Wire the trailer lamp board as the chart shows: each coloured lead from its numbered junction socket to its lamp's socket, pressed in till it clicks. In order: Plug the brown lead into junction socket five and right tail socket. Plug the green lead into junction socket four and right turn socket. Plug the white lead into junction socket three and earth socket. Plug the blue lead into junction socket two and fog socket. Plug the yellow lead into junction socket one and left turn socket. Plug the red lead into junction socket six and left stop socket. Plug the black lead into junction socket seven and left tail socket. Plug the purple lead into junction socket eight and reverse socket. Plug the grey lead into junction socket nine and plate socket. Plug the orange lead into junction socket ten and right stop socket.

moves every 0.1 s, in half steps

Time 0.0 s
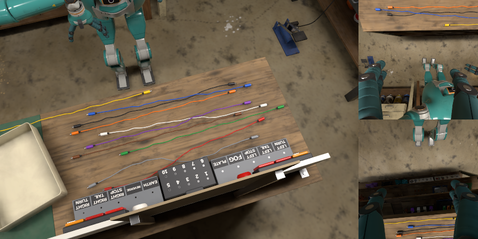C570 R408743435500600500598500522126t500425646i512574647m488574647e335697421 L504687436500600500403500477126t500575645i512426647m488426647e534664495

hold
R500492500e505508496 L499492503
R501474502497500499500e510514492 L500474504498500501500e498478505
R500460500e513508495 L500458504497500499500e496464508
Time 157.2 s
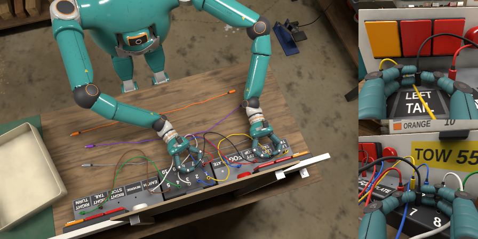C570 R520762298561501420421487440010t500486628i512513630m488513630e423719355 L592763311525499403404508475010t500514629i512488630m488487630e580721429

R502502499t500494502m500506501 Li500494501m500494501
Rt500498500i500502500 Lt500502500i500498500
Rm500502500
Rt500501500i500499500 L500504500t500499500
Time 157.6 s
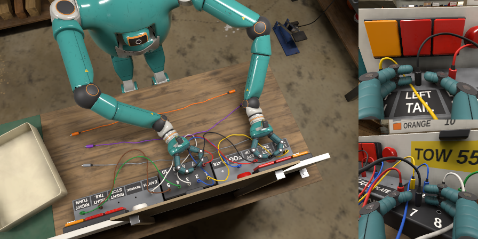C570 R520762298560501420421488440020t500481629i512518630m488519631e423719355 L592763311525500403404508475020t500519629i512482631m488481631e580721429

L500506500m500499500
hold
Rm500499500 Lm500500499
R500502500 Lm500501500
hold
R495504508t500498500i500502500m500501500 L499504509t500502500i500499500m500499500
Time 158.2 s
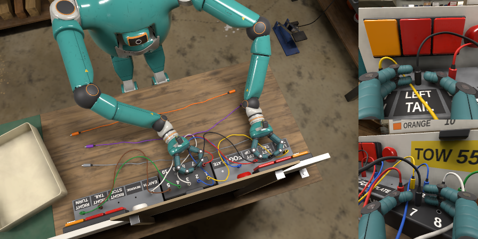C570 R520762298561502420421488440019t500482630i512517631m488519631e423719355 L592764311525500403404508475019t500518630i512482631m488481631e580721429

R486504520 L494504524
R478500527500498500500 L491500533500504500500
R471490530501494502500e467472487 L490494538501510497500
R469478524503486501500e454460485 L490482529503520490500
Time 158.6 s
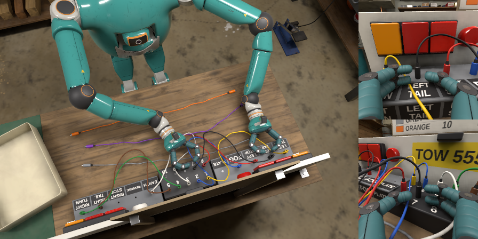C570 R516762303562502422422487438022t500480630i512519631m488519631e419716353 L591763317522500402403509478022t500520630i512481631m488480631e583719434

R468468512504476500500e439454484 L492470514502528482500
R467460502506470500500 L492464501504532475500m500501500
R464464501508468504500m500499500 L487472499509534471500
R458460501507468508500 L483468500513532465500
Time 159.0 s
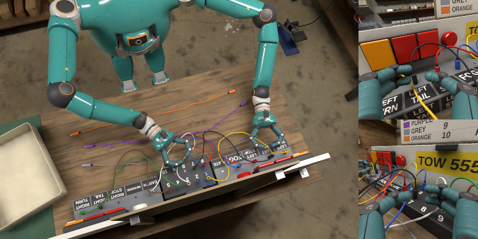C570 R509754305576506436436490423022t500480630i512519631m488520631e404706350 L588757318500502400403526501022t500520629i512481631m488480631e585714439

R452460503509470514500 L477474502516530462500e501454504
R443458506509470518500 L470474505521528460500e499442503
R435458509507472525500 L463472509526526456500
R426460513507474530500 L461468516528522454500
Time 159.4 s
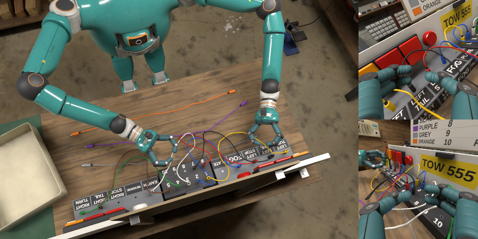C570 R497745306586520454456487411022t500480630i512519631m488519631e385694352 L581751319482520404418551526022t500520629i512481631m488481631e585702440

R421466517506476534500 L464466524528514454500
R412472516506476538500 L468462529526506456500
R407480515505478543500 L470462535524498461500
R403496515504478545500 L474468539526492467500
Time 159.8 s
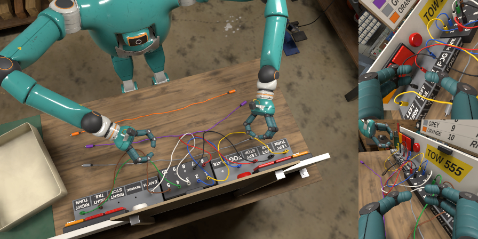C570 R478740310584546470476482405022t500480630i512519631m488519631e368685360 L575744325488543411439568541022t500520629i512481631m488481631e584688446

R399506516503478548500 L477476547530488472500
R392518514505478549500 L478488557536486476500e491460521
R387524518506476551500 L480504572544486480500e497480520
R391532521508476550500 L483522581551488483500
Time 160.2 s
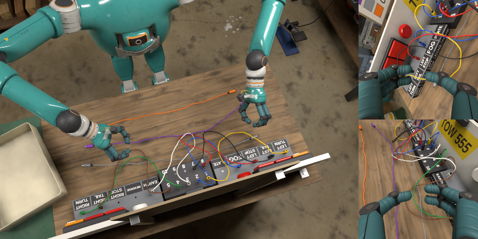C570 R458743314569570482496480402022t500480630i512519631m488519631e357681366 L571741336504562422447567551022t500520629i512481631m488481631e583679451

R395536522508478550500e490482514 L486536588558492489500
R401542522510480550500e501482508 L491548591562494494500
R408544523508482550500 L500554585562498500500
R414550521506484551500 L506558579560500507500
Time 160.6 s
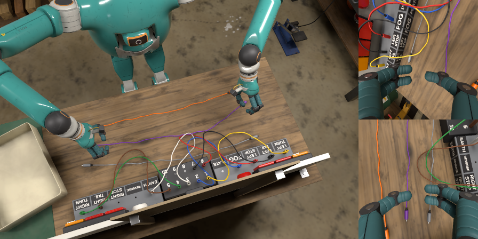C570 R432753320537593497519489402022t500480630i512519631m488519631e356679369 L569751358513590459447541574022t500520629i512481631m488481631e582677451

R423552518504488550500 L508562567556502513500
R435554514501490544500 L508566555551502515500
R448554511501492536500 L509566541540502515500e493512458
R466552506501494525500 L505558526528502511500e496516465
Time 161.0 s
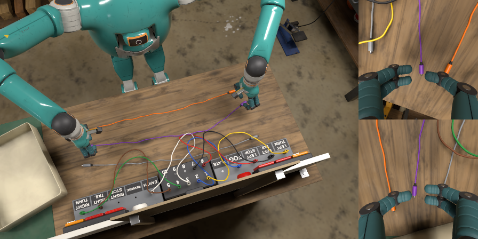C570 R417764323506600500528498404022t500480630i512519631m488519631e359678367 L571765371503600494446507584022t500520629i512481631m488481631e581679444

R484544504500498513500 L502546512515500507500e502524478
R496530501 L501532504505500502500e505522490
hold
R501504502 L500504500
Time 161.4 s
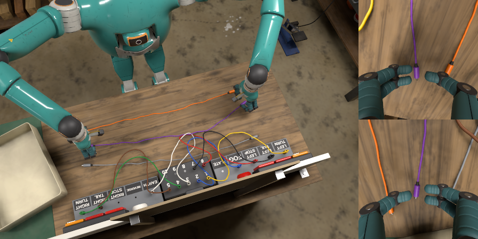C570 R414771323500600500529500404022t500480630i512519631m488519631e361680365 L571772373500600501446499584022t500520629i512481631m488481631e581683440

hold
hold
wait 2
L500498500
hold
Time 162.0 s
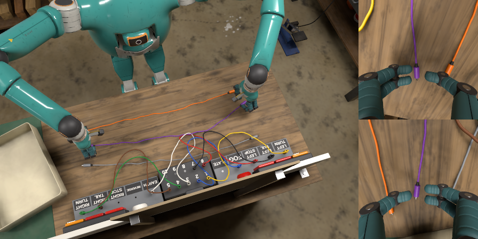C570 R414771323500600500529500404022t500480630i512519631m488519631e361680365 L571771373500600500446500584022t500520629i512481631m488481631e581682441

hold
hold
R499510498500508500500 L501506497500494500500
R499518498500518500500 L503512497500490500500t500497500i500502500m500503500
